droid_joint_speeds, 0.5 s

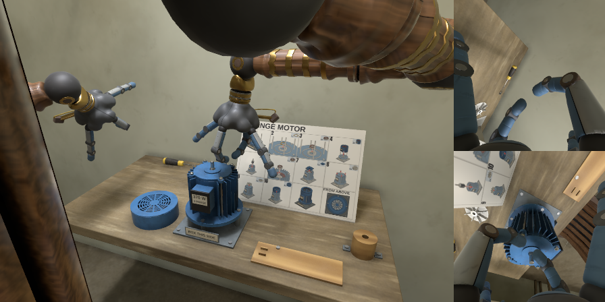R joints 37 79 -97 114 82 -80 -85, 566 -33 218, -6 15 -99, -95 29 10, 24, tips 0 -22 163, 146 0 157, 0 22 163, -146 0 157. L joints 97 60 -111 146 5 -81 -49, 581 410 289, 78 26 -57, -6 94 34, 24, tips 0 22 163, 144 0 160, 0 -22 163, -146 0 157. Torso joints 418. Base. Camera -138 -316 569, 85 35 -39, 37 -93 -2

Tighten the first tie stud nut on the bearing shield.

[-0.03, 0.00, -0.06, -0.14, 0.04, 0.08, -1.15, 0.88, 0.000, 0.000, 0.000, 0.000, 0.000, 0.000, 0.000, 0.000, 0.000, 0.000, 0.000, 0.000, 0.00, 0.00, 0.00, 0.00, 0.00, 0.00, 0.00, 0.87, 0.000, 0.000, 0.000, 0.000, 0.000, 0.000, 0.000, 0.000, 0.000, 0.000, 0.000, 0.000, 0.001, 0.000, 0.000, 0.000]
